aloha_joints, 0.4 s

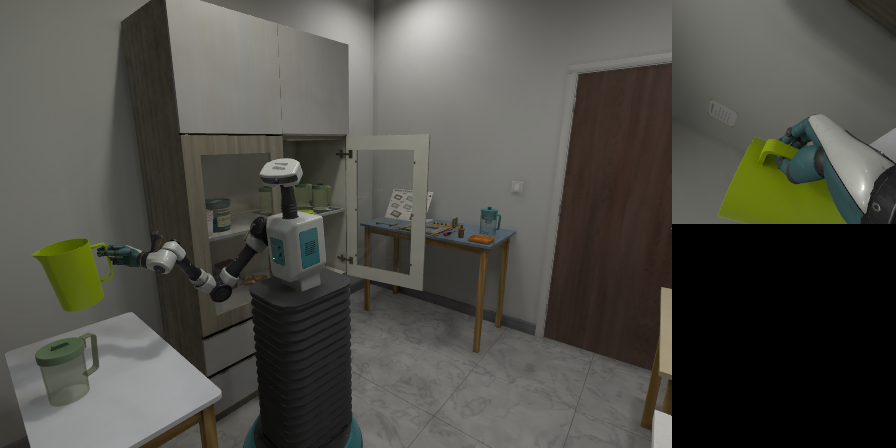R joints 35 19 117 138 68 -51, 616 -364 1177, 97 -18 16, -18 -98 0, 0, tips 16 45 122, 24 55 124, 5 46 122, -10 43 56, -22 41 51. Torso joints 299. Base. Camera 848 1122 1558, -68 -70 -23, -72 70 -1
[0.603, 0.337, 2.037, 2.409, 1.193, -0.890, 0.00, 0.016, 0.045, 0.122, 0.024, 0.055, 0.124, 0.005, 0.046, 0.122, -0.010, 0.043, 0.056, -0.022, 0.041, 0.051, 0.299, 0.000, 0.000, 0.000]

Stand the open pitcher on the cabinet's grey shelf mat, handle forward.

[0.735, 0.295, 2.115, 2.512, 1.278, -1.079, 0.00, 0.018, 0.069, 0.110, 0.020, 0.038, 0.116, 0.005, 0.036, 0.116, -0.010, 0.043, 0.055, -0.022, 0.041, 0.051, 0.299, 0.000, 0.000, 0.000]
